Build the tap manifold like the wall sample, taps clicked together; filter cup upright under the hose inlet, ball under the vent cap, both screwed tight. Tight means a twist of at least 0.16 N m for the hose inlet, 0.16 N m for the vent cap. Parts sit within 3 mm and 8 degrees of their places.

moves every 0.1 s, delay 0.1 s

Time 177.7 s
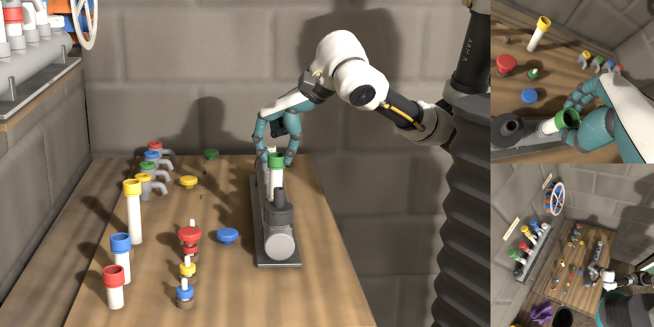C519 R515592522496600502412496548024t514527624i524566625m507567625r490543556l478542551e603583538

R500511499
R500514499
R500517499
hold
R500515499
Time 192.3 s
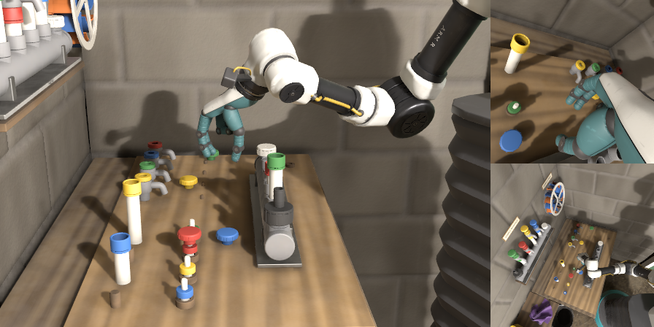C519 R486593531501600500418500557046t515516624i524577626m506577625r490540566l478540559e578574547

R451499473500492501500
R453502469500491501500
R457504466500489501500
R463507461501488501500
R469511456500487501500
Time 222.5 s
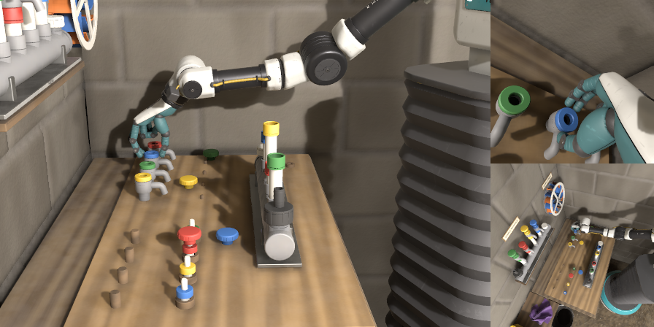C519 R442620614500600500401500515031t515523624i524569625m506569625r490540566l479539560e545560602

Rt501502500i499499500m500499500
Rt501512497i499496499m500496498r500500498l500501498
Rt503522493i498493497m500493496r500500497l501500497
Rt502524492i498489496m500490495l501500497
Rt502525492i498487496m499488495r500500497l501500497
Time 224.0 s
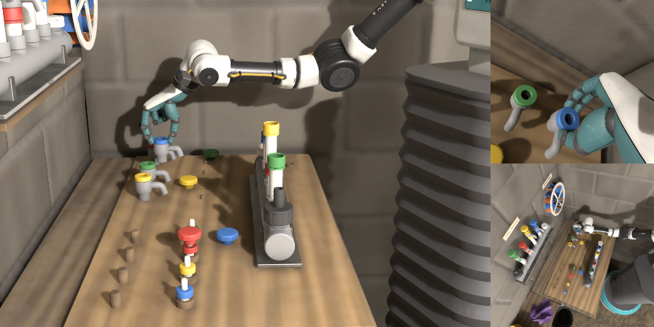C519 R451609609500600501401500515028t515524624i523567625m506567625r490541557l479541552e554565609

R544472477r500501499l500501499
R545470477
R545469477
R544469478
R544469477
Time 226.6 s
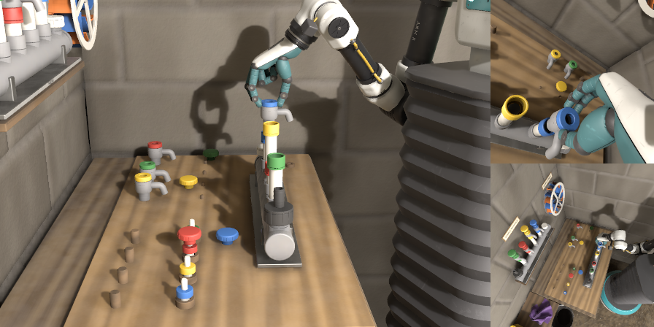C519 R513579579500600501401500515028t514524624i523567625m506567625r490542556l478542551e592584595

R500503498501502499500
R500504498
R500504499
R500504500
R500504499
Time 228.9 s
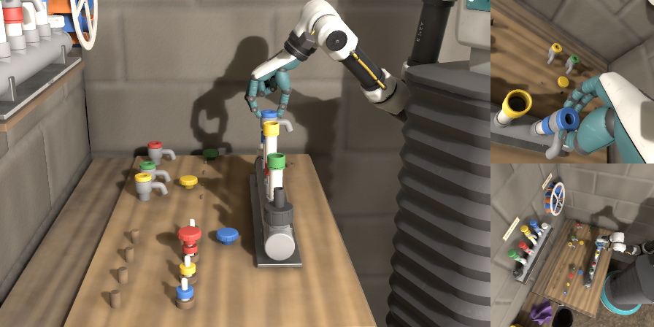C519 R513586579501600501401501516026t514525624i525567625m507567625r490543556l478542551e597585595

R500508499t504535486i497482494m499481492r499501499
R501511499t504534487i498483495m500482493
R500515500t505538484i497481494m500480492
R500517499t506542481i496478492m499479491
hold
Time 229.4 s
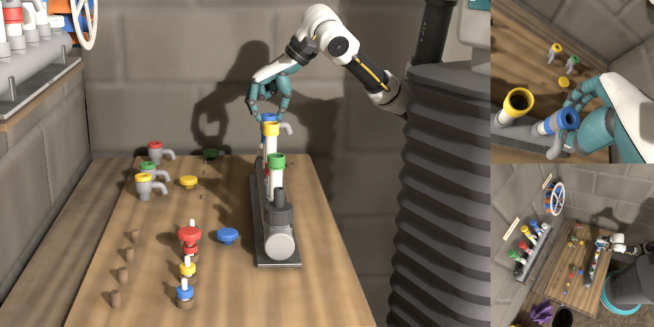C519 R513587579499600501401499517026t514525624i524566625m507567625r489544556l478542551e599585596

hold
R500507500t504533488i497484495m498484494
R500500499t501512498i499495499m499494499
R500499499t500499500i500501500m500501500
R501499499t500498500i500503500m501503500
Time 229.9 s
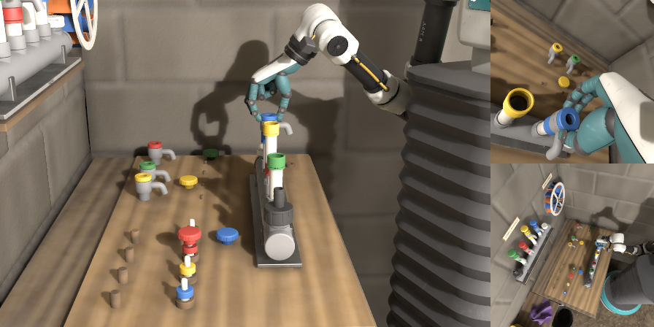C519 R513587579501600501401500517028t514523625i524566625m506567625r489544556l478542551e597585596

Rt500497499i500505500m501506500
Rt500492499i499512500m500512500r500498504l500498504
R501499499i499511500m500508500r501497506l500499503
Rt501496500i499506500r501496505l501498506
Rm499500500r500499505l501500503
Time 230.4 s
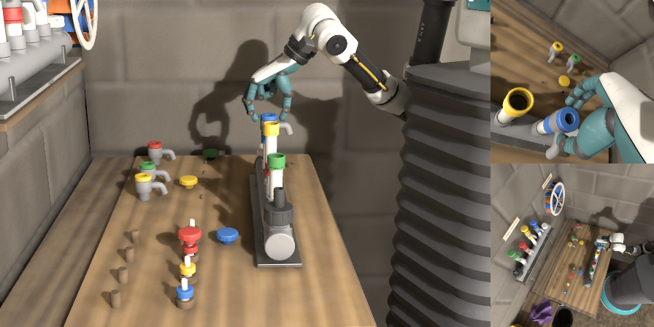C519 R513587579501600501401501516048t514515624i524579625m507578625r490541560l478540554e598585596

Rm499501500r500500504l500500503
R500497498l500500502
R500494499r500500502
R499485500r500500502l500500501
R496478502l500500501
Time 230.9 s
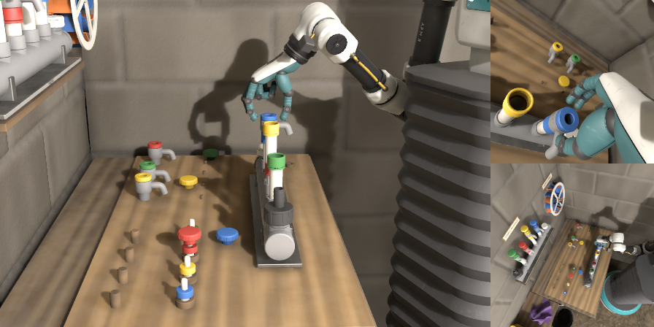C519 R513586579501600501401501516048t515515624i523578625m506579625r490540565l478540558e596585596

R484480511500501501500
R471489523500502500500
R464500531500503500500
R463510534499503500500l501499501
R465517533499503501500
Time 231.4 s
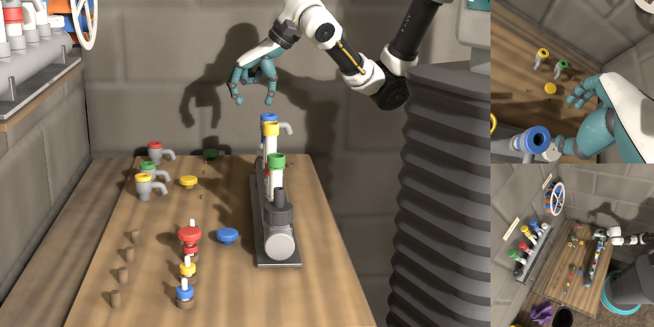C519 R501581589501600502402500519048t515515624i523578625m506579625r490540566l478540559e581571626

R466521532499503501500
R468524530
R469526531500502501500
R471528533500503501500
R472530534500503501500
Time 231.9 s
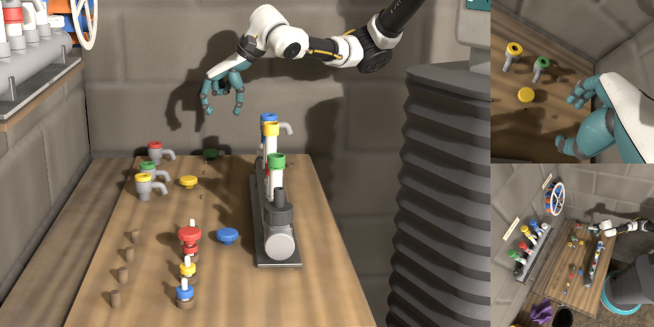C519 R484593607501600500403500524048t515515624i523578625m506579625r490540566l479539560e577559640

R474528534500502501500
R476526533500502501500
R480520528500502501500
R486514521
R493507512
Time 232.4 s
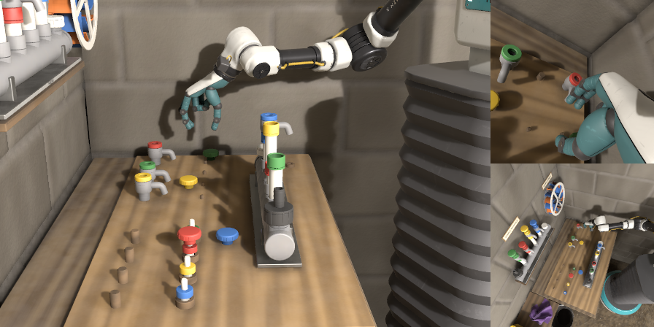C519 R471606624500600499404500528048t515515624i523578625m506579625r490540566l479539560e573559638

R498502504
hold
hold
B500500501
B500500510
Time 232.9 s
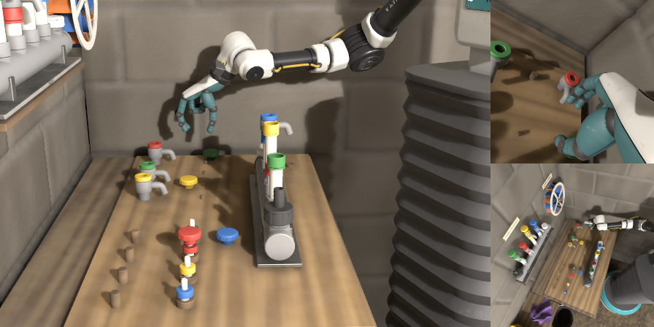C519 R470607626500600500404500528048t515515624i523578625m506579625r490540566l479539560e573559638

B500501527
B500501545
B500502555
B500502555
B500502545
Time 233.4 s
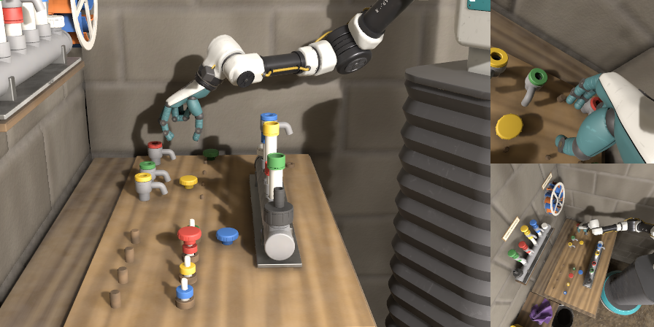C519 R460607601500600500401500513048t515515624i523578625m506579625r490540566l479539560e560559628

B500501528
hold
hold
hold
hold
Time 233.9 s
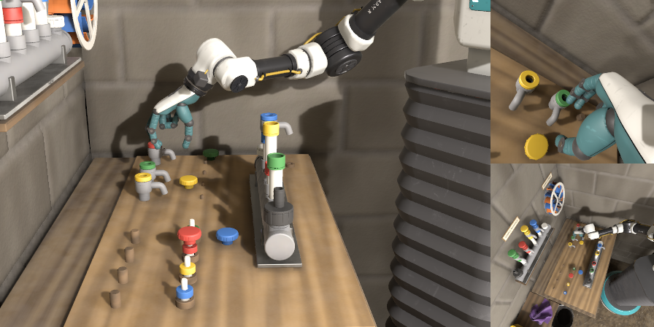C519 R458607593500600500400500508048t515515624i523578625m506579625r490540566l479539560e556559625

hold
hold
R496500510
R491501522
R486503535
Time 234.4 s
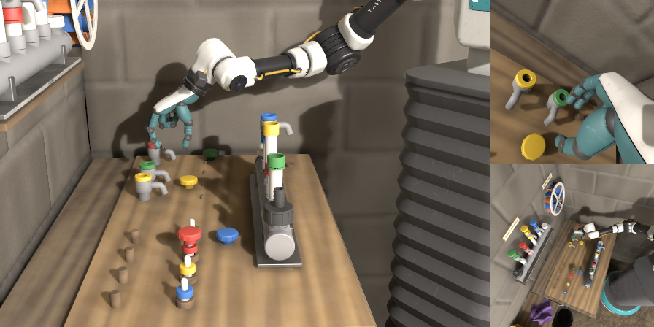C519 R456608597500600500400500508048t515515624i523578625m506579625r490540566l479539560e555557627

R483504543500499500500
R480505548
R479505548
R480506547
R482507545501499500500
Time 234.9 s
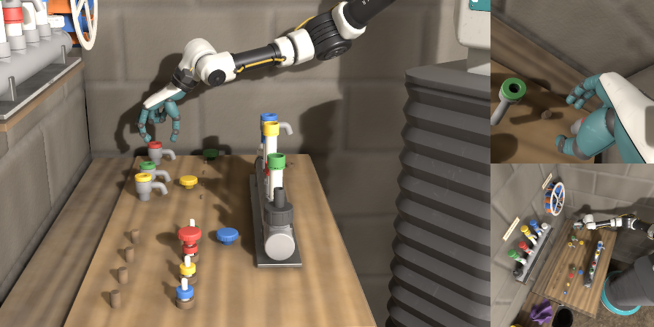C519 R445612621500600499400500507048t515515624i523578625m506579625r490540566l479539560e550550629

R487506537
R491505526
R496503513
R500500504
hold
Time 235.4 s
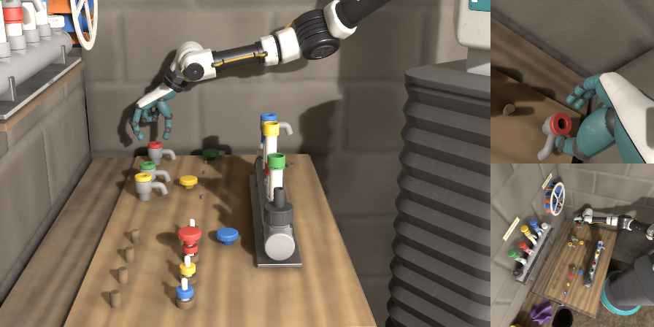C519 R440615633500600500400501506048t515515624i523578625m506579625r490540566l479539560e544549623

hold
hold
hold
R502498498
R503497498
R503497499
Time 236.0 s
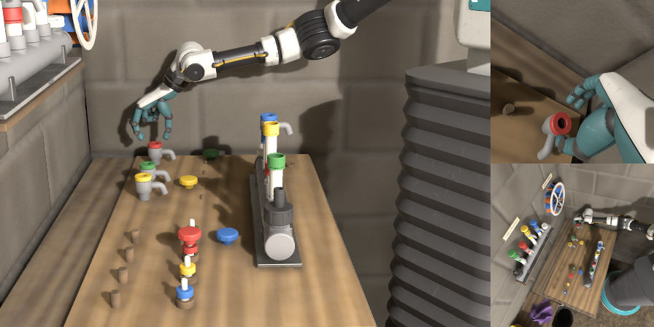C519 R441615633500600500400500506048t515515624i523578625m506579625r490540566l479539560e544549624

hold
hold
R502502500
R502507500500500501500
R502511500
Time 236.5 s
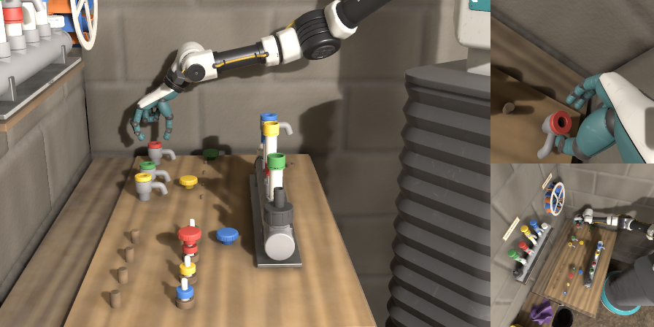C519 R441616634500600500400500506048t515515624i523578625m506579625r490540566l479539560e544550623

R502511500t500506500i500494500m500495500
R501507499t500512500i500488500m500489500
R502503498i500489500m500489500
R502500499t500510500i500488500m500489500
Rt500497500i500501500m500492500
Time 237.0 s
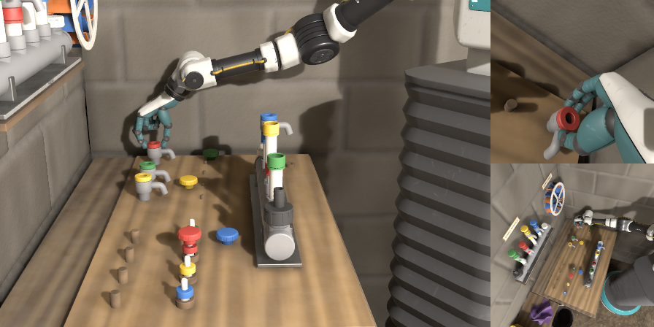C519 R441620634499600500400499506030t515523625i524568626m506568625r490540566l479539560e543552620

Rt501508498i499497499m500498499r500500499l500500499
R502499499t502519495i499494498m500496497r500500497l500500497
Rt502523494i499491497m500496497l501500497
Rt501516496i499493498m500495498r500500497
Rt501516496i499491498m500492498r500500497l501501497
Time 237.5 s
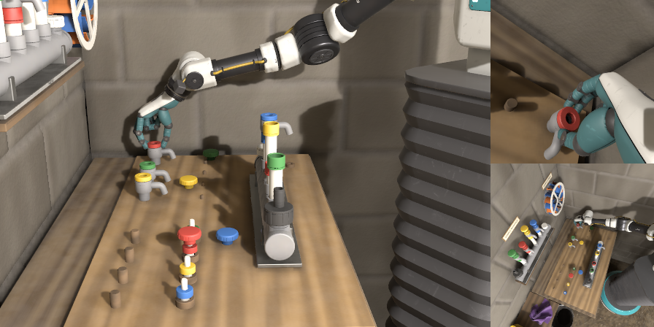C519 R441620634500600500400500506028t515524624i524568625m506568625r490540563l479539557e543552620

R502497499t501517496i499490498r500500497
R502494499r500500497l500500498
R502491499r500500497l500500498
R502484498t501519495l500500498
R504477495500501500500i498490497m500491497r500501497l500501498
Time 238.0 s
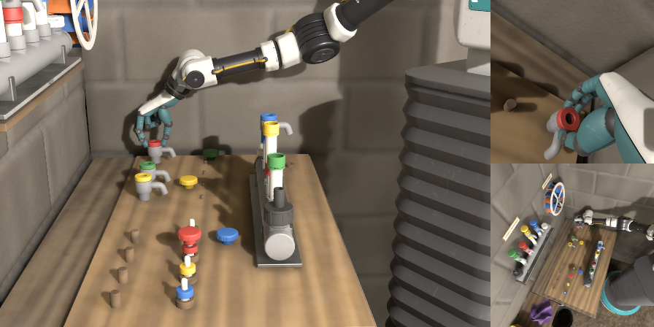C519 R441619634500600500400500506028t515524624i524567625m506568625r491540559l479540553e544551621

R511475483500503500500t502520495
R518476470500504500500l500501499
R524479461500505500500t503522494i499489497m499490496r499501499l500501499
R525480459500506500500t503524493i498488497m499489496
R525482458499506500500r499501499l500501499
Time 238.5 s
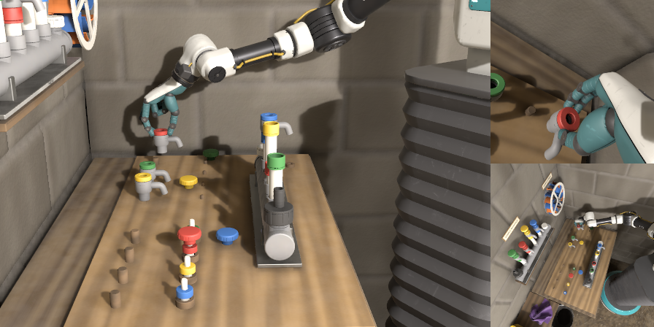C519 R450607619499600501401499514027t515524624i524567625m506567625r490541557l478541551e553546635

R523482458499505500500r500502499
R523482460499505499500
R522482462500505499500
R518486469500504499500
R513489476
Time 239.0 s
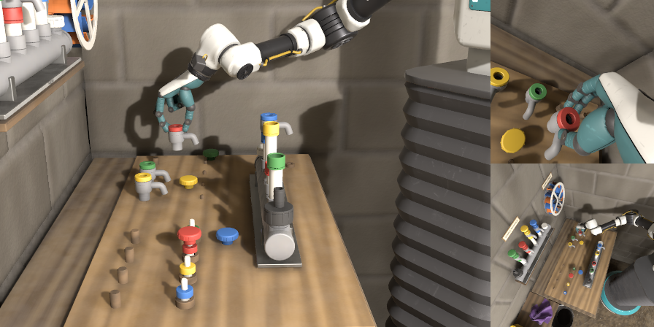C519 R460600601499600500402499522027t515525624i523567626m506567625r490543556l478542551e555546637

R506494488500501500500
R502497495
hold
hold
hold
hold
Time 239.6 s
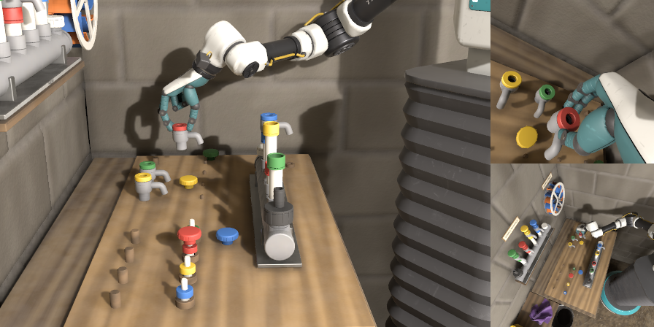C519 R462598597499600500403499523027t515525624i523567626m506567625r490543556l478542551e556550635

R500499499
hold
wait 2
B498502505
B492506519
B484512537
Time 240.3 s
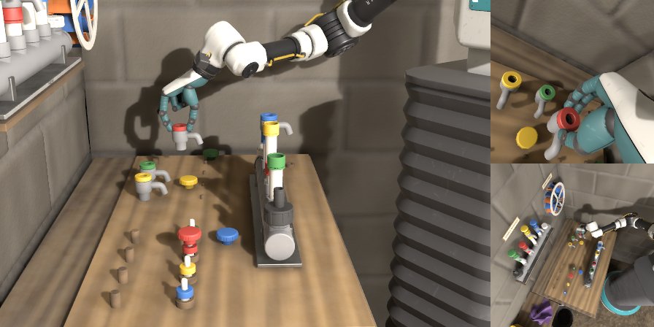C519 R462598596500600500403500522027t515525624i523567626m506567625r490543556l478542551e556550633

B478516552
B476518556
B478516551
B484512537
B493505518
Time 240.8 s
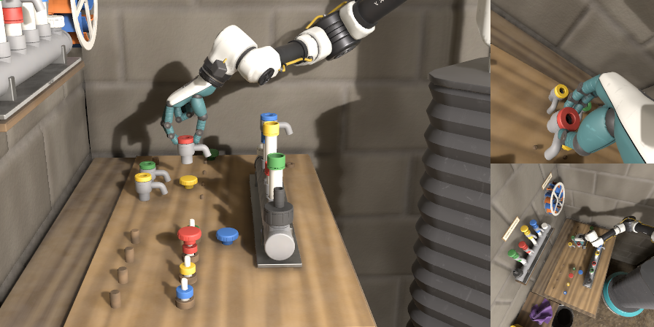C519 R470597567499600500400499505027t515525624i523567626m506567625r490543556l478542551e555550620

hold
hold
hold
hold
hold
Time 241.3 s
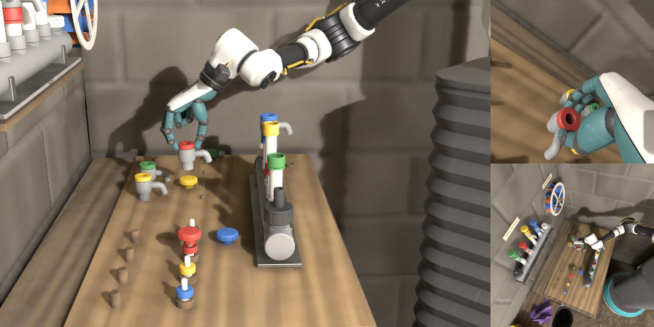C519 R468599565500600500400500504027t515525624i523567626m506567625r490543556l478542551e554550619

hold
hold
hold
hold
hold
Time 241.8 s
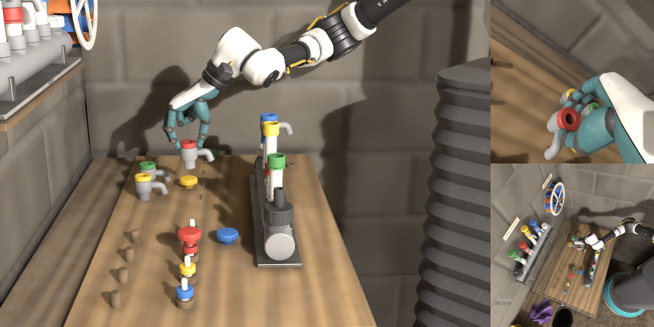C519 R470598564499600500400499504027t515525624i523567626m506567625r490543556l478542551e554550619

R510494494
R521490489
R532486483
R538483479500501500500
R541480477
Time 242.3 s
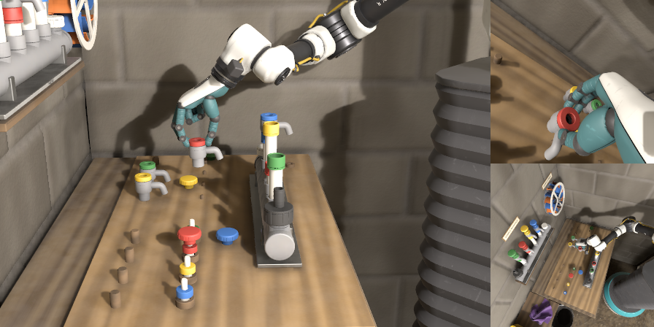C519 R477595561499600500400499504027t515525624i523567626m506567625r490543556l478542551e555549622

R543479476
R544479476
R544480476500501499500
R543484476
R542490476
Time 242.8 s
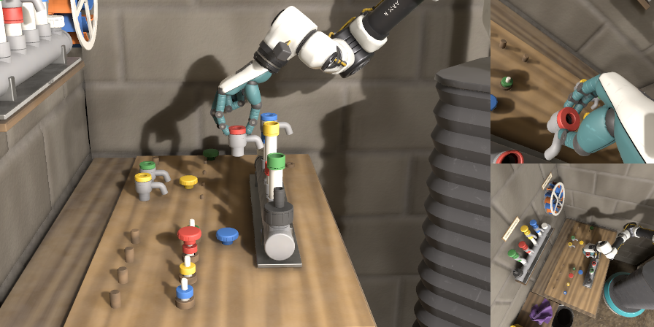C519 R500585548499600499400499506027t515525624i523567626m506567625r490543556l478542551e567567609

R535498480501500499500
R526503485
R514503492
hold
hold
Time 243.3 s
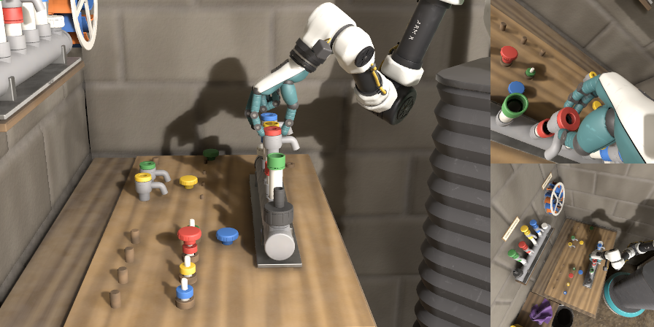C519 R514584541500600500400500506027t515525624i523567626m506567625r490543556l478542551e582581590

hold
R501499499500501500500
R502500497500503502500
R503502497501504503500
R503504498501503503500
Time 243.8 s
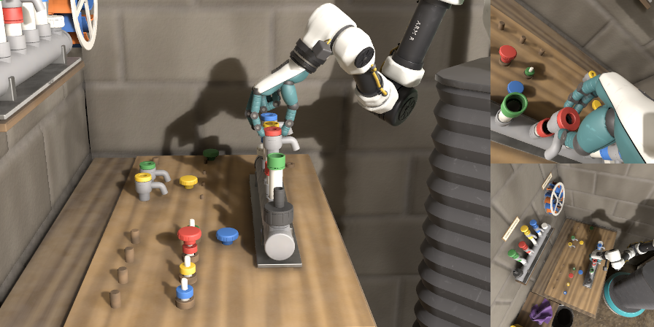C519 R514585541498600500400498508027t515525624i523567626m506567625r490543556l478542551e585582587

R502504499
R501504499
R500504499t502523493i499487496
R500504499
R501503499
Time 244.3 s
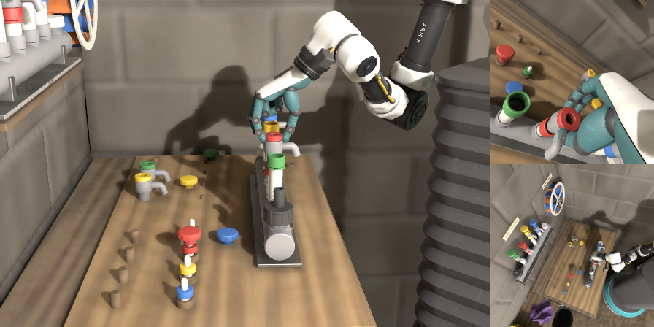C519 R514588541496600501401496510027t515524624i524567625m506567625r490543556l478542551e588583587

R501503499
R501503499
R501502499
hold
hold
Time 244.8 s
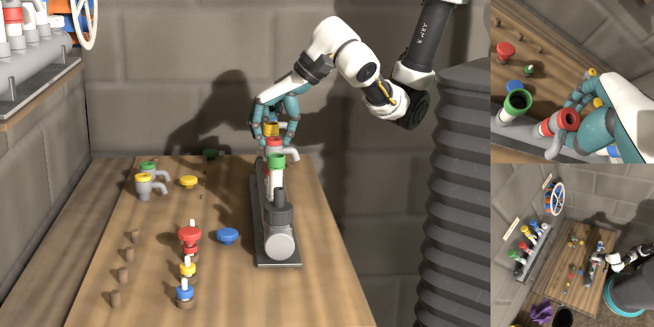C519 R514590541496600501401496510027t515524624i524567625m506567625r490543556l478542551e589583587

hold
R501502499t504534487i497483494m500484493
R501506499t505540483i497479492m499481491
R501508499t505542482i497477492m499479491
R500507499
R501508499i496478492
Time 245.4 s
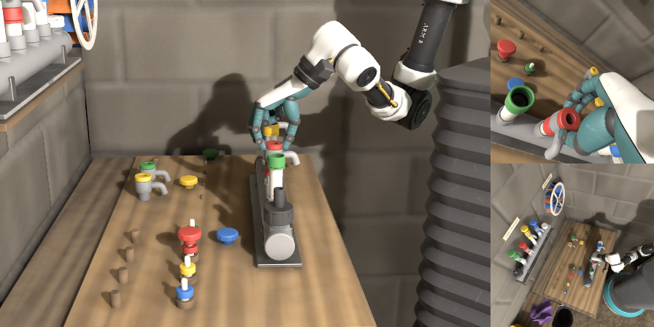C519 R514592541496600501401496510026t515525624i525566625m506567625r490543556l478542551e590583588

R501511499
R501515499
R500517499
R500517500
hold
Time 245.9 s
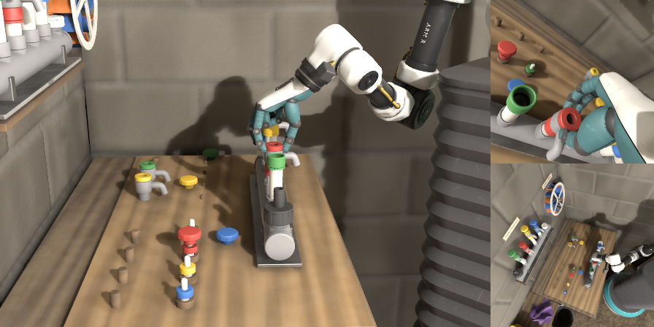C519 R514593541495600500401495510026t514525624i524565625m506567625r490543556l478542551e591583588

hold
R500508500t502523494i498489497m500489497
R501500500t501500500i500499500m500499500
R500499500t500498500i500502500m500502500
Rt500497500i500504500m500504500
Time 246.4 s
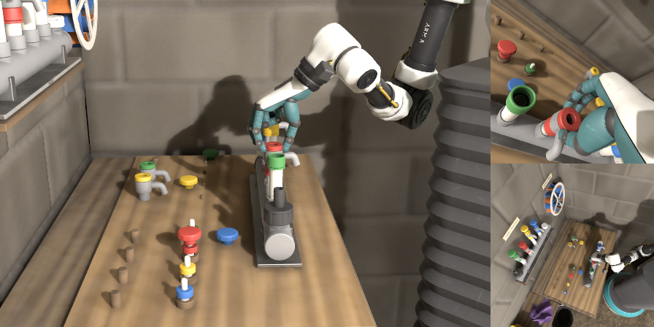C519 R514592541497600501401497510029t514523624i524566626m506567625r490543556l478542551e589583588

Rt500492500i500511500m500511500r500499502l500499501
Rt500492500i500511500m500509500r500497503l501498505
Rt501494500i500507500r500499505l500499504
Rt501499500r500499503l501498504
Rt501502500r500500502l500499504
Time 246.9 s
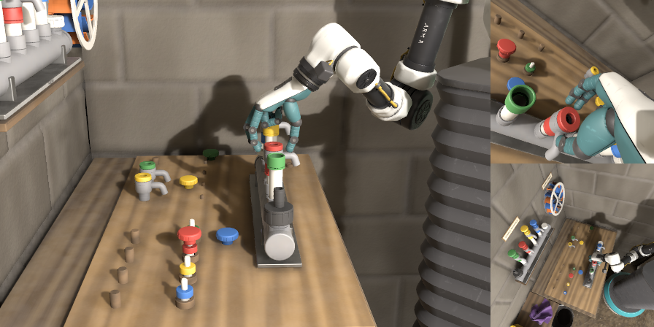C519 R514592541496600501401496510048t514514624i524578626m506577625r490541559l478540554e590583588

Rt500501500i499501500m500501500r500501504l501499504
R501497498r500500504
R501493499r500500502
R500484499r500500502l500500501
R495477501r500499501
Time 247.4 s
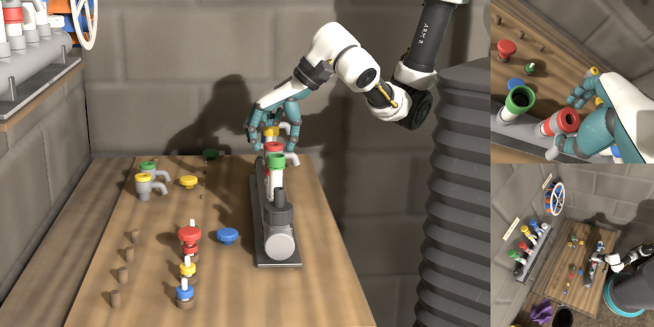C519 R514591541497600501401496510048t515515624i523578625m506579625r490541564l479539559e589583588

R479480506500499500500
R462490512500498499500r500499501
R453500518500497499500
R452508522500497499500
R454512524500497500500
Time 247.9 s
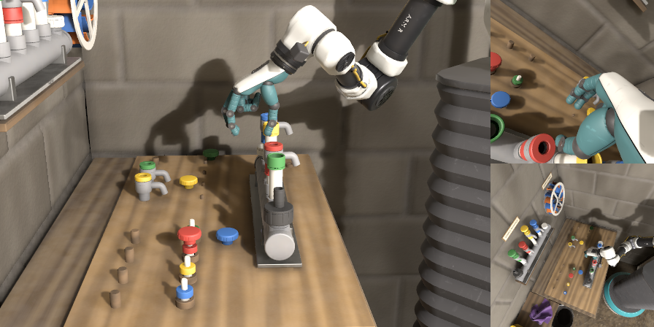C519 R498586547498600501400497507048t515515624i523579625m506579625r490540566l479539560e565566609

R457514525499497500500
R458516527499496500500
R458518529500496500500
R459519531500495500500
R461520532499495500500
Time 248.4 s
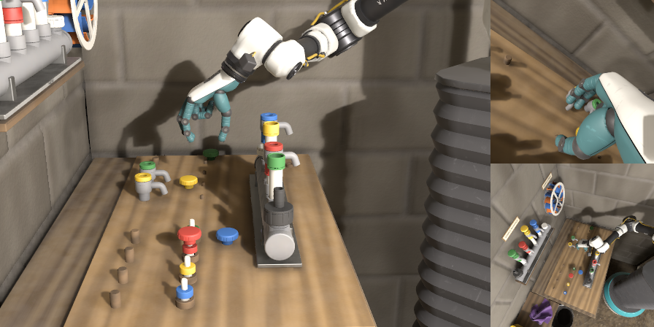C519 R478593560499600501400499501048t515515624i523579625m506579625r490540566l479539560e555547623

R463520534499494500500
R465521535500494500500
R465521536500494501500
R466522535500494501500
R466522535500493500500
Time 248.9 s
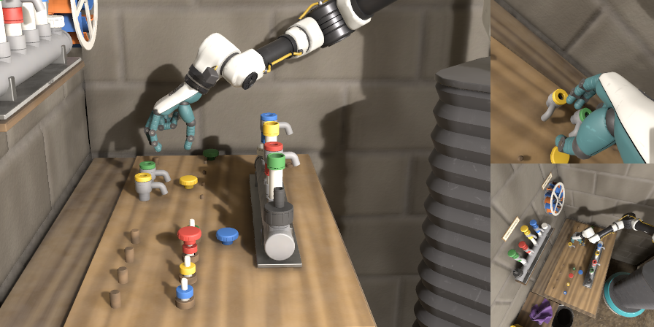C519 R456605580500600500400500490048t515515624i523579625m506579625r490540566l479539560e551544621

R469521532500493500500
R475518525501494500500
R482513517501496501500
R491507508
hold
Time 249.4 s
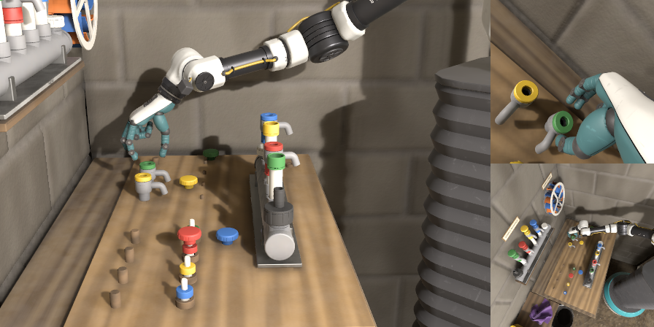C519 R443614593501600499402500481048t515515624i523579625m506579625r490540566l479539560e545549609

R503499499500499500500
hold
hold
R502503498
R503507498501500501500
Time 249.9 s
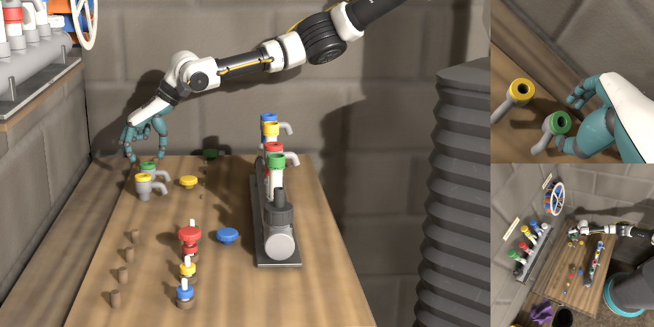C519 R442615594500600499402500480048t515515624i523579625m506579625r490540566l479539560e545549607

R503510498
R503509500t500506500i500494500m500495500
R502506499t500512500i500488500m500488500
R503504499t500512500i500488500
R502500499t500511500i500487500m500488500
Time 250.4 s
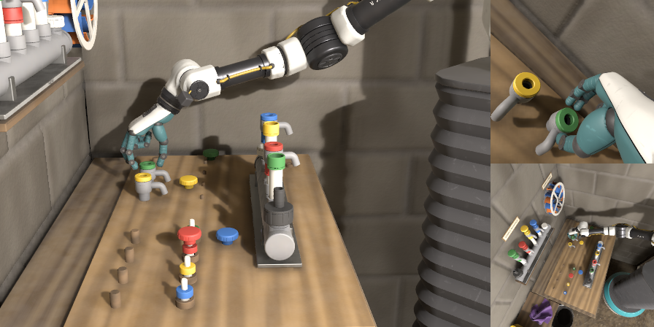C519 R442620593500600500402500480033t515523624i523570626m506571625r490540566l479539560e545552603

Rt500503499i500498499m500499499
Rt502513497i499495498m500496498r500501498l500501498
Rt503523493i499492497m500493496r500500497l501500497
Rt503524492i499489496m500490496l501500497
Rt502525492i498486496m500488496r500500497l501501497
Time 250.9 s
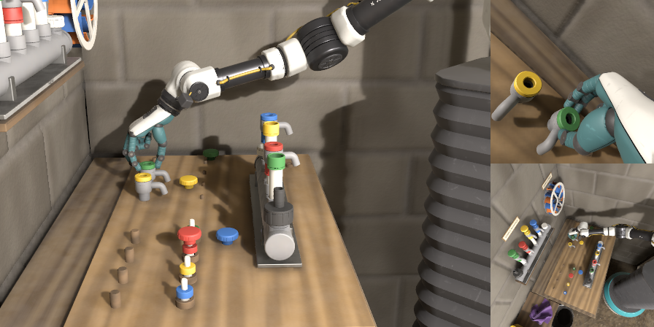C519 R442620593499600500402500480028t515525624i524568625m506568625r490540564l479539557e545552603

R502497500r500500497l501500497
R502495499r500500497l500500498
R502491499t503524493r500500497l500500498
R502481499
R504471497r500501497l500501498
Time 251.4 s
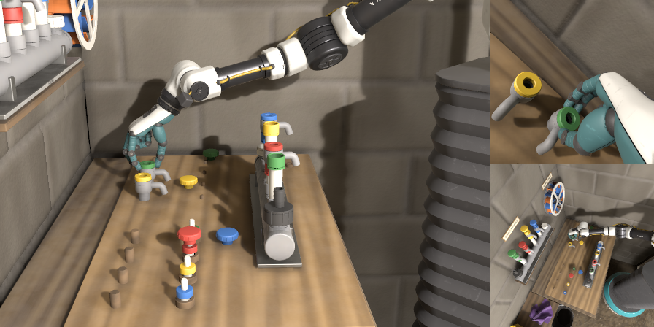C519 R442619593500600500402500480027t515525624i524568625m506568625r491540559l479540554e545551606

R510463486
R518461474
R526465463r499501499l500501499
R530471458
R532476456
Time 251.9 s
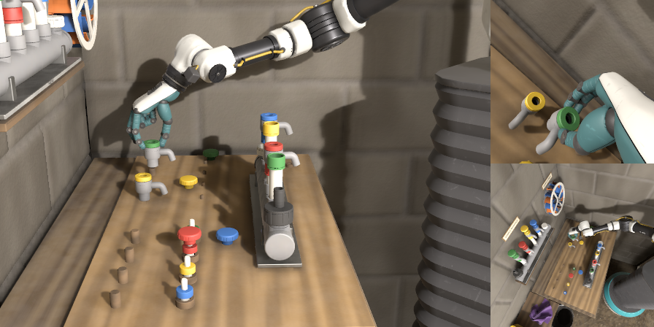C519 R450602582499600501402499480027t515525624i524568625m506568625r490541557l478541552e548542621

R532477456500501499500r500501499l500501499
R534479457
R535478457
R535479459
R536477460
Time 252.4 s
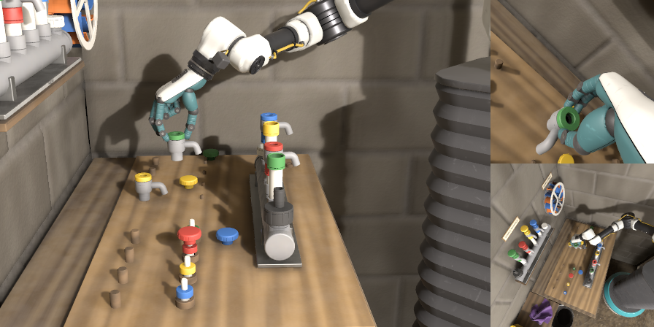C519 R467591560499600501402500481027t515525624i524568625m506568625r490542556l478542551e550544621

R537477461
R538476462
R539477464
R541477465
R543479467
